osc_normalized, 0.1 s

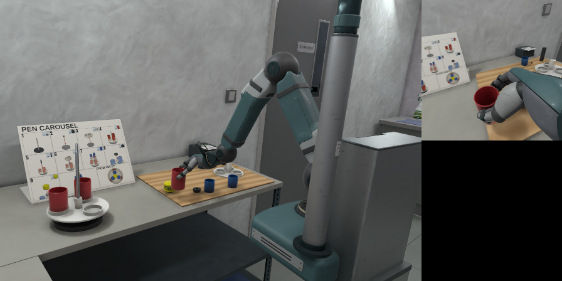R 596 164 116, 39 64 -67, 85 -52 0, 51, tips 15 12 124, 21 78 126, 4 78 125. Camera -502 788 564, 80 -55 -24, -55 -83 7

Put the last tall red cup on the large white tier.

[-0.018, 0.133, 0.037, 0.001, 0.000, 0.063, 0.26, 0.002, 0.006, -0.001, 0.000, -0.006, -0.002, 0.000, -0.009, -0.002]
